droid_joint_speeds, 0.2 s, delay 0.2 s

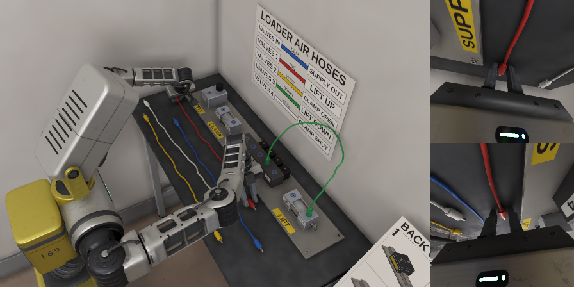R joints 90 0 -106 56 -97 102 -34, 526 -93 875, -1 -50 -87, 100 -3 0, 24. L joints 92 49 -108 61 -111 83 -75, 542 504 875, 1 50 -87, -100 2 0, 21. Torso joints 366. Base. Camera 64 -690 1947, 33 60 -73, 87 -49 -1

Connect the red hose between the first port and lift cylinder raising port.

[0.00, 0.00, 0.00, 0.00, 0.00, 0.00, 0.00, 1.00, 0.00, 0.00, 0.00, 0.00, 0.00, 0.00, 0.00, 1.00, 0.000, 0.000, 0.000, 0.00]
